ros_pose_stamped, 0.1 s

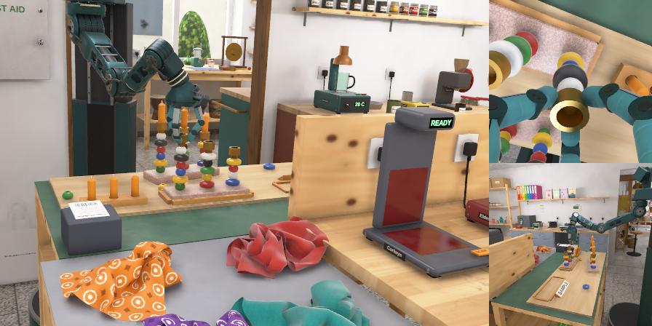R 479 421 198, 0 0 -100, 34 -94 0, 28, tips 0 -22 152, 18 11 152, -20 11 152. Base. Camera 1950 678 525, -97 -5 -26, -7 100 6
pose: {position: {x: 0.4787, y: 0.4207, z: 0.1982}, orientation: {x: 0.985, y: 0.171, z: -0.001, w: 0.000}}
gripper: {position: 0.0276}
thumb: {thumb_x: 0.0000, thumb_y: -0.0223, thumb_z: 0.1521}
index: {index_x: 0.0183, index_y: 0.0106, index_z: 0.1525}
middle: {middle_x: -0.0198, middle_y: 0.0114, middle_z: 0.1524}
base: {forward: 0.0000, left: 0.0000, turn_left: 0.000}

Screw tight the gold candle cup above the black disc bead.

pose: {position: {x: 0.4787, y: 0.4208, z: 0.1991}, orientation: {x: 0.997, y: -0.081, z: -0.002, w: 0.000}}
gripper: {position: 0.0127}
thumb: {thumb_x: 0.0000, thumb_y: -0.0123, thumb_z: 0.1481}
index: {index_x: 0.0053, index_y: 0.0026, index_z: 0.1465}
middle: {middle_x: -0.0068, middle_y: 0.0034, middle_z: 0.1464}
